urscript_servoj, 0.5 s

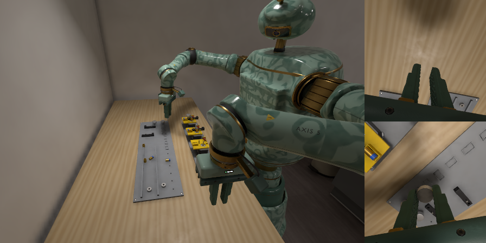R joints 109 42 -106 103 -114 94 -119, 498 -197 106, 0 0 -100, 49 87 0, 23. L joints 119 73 -108 115 129 -106 -15, 430 365 147, 0 0 -100, 100 0 0, 16. Torso joints 283. Base. Camera 567 620 495, -16 -87 -47, -99 17 1
servoj([1.9009, 0.7270, -1.8510, 1.8018, -1.9904, 1.6442, -2.0717]) # right
rq_move(201) # right
servoj([2.0709, 1.2772, -1.8899, 2.0112, 2.2444, -1.8551, -0.2667]) # left
rq_move(218) # left
set_torso([0.283])
set_base([0.000, 0.000, 0.0000])

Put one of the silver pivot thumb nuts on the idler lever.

servoj([1.9471, 0.6258, -1.8760, 2.1544, -1.9982, 1.5797, -2.4740]) # right
rq_move(225) # right
servoj([2.0712, 1.2772, -1.8899, 2.0121, 2.2438, -1.8551, -0.2658]) # left
set_base([0.000, 0.000, -0.0001])
